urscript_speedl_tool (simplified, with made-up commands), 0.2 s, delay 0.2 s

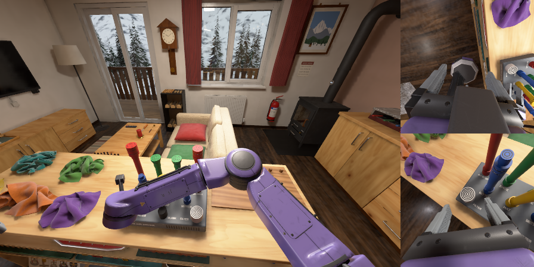R -284 520 287, -38 80 47, 78 0 62, 77. L -534 381 110, 0 100 0, 48 0 88, 94. Base. Camera 711, 0 54 84, 100 0 0

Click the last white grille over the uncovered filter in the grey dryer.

right: speedl(in_tool([0.000, 0.000, 0.000, 0.00, 0.00, 0.00]), a=5)
right: rq_move(45)
left: speedl(in_tool([0.000, 0.000, 0.000, 0.00, 0.00, 0.00]), a=5)
left: rq_move(0)
set_base([0.000, 0.000, 0.00])
